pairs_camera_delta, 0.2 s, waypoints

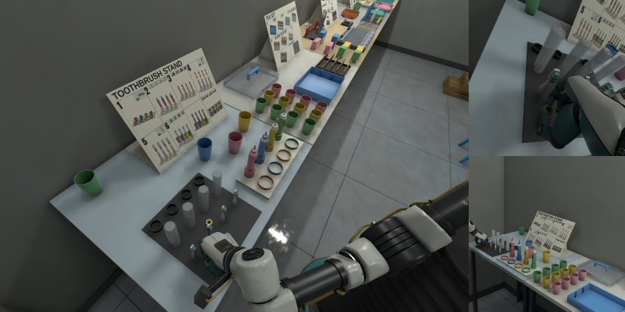R -69 287 582, -22 70 68, -53 -67 52, 6, tips 18 32 106, 18 61 108, 7 45 64, -10 41 58, -22 41 52. Base. Camera 643, 8 -65 -76

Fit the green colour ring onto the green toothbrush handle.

position x=+10 y=-33 z=-27 rotation rx=+0.4 ry=-3.9 rz=-4.8 grip=-4 thumb thumb_x=+0 thumb_y=+1 thumb_z=-1 index index_x=+0 index_y=-4 index_z=-2 middle middle_x=+0 middle_y=+0 middle_z=+0 ring ring_x=+0 ring_y=+0 ring_z=+0 little little_x=+1 little_y=-1 little_z=+0 | base forward=+0 left=+0 turn_left=+0.0
